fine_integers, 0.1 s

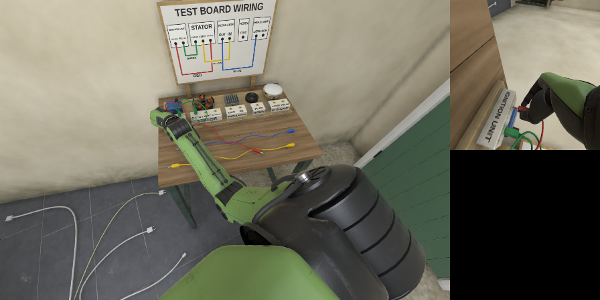R 713 -215 70, 69 -59 -42, 66 75 4, 2, tips 11 33 124, 16 56 126, 7 44 67, -11 42 59. Base. Camera 107 -46 613, 46 -37 -81, -63 -78 0
71316,-21539,7026,7430,18877,-4248,160,1070,3318,12438,1607,5554,12556,679,4403,6697,-1051,4197,5926,0,0,0

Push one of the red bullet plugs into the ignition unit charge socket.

71314,-21560,6813,7414,18897,-4230,33,1279,3940,12260,1673,4949,12354,678,4415,6646,-1014,4205,5881,-4,6,0
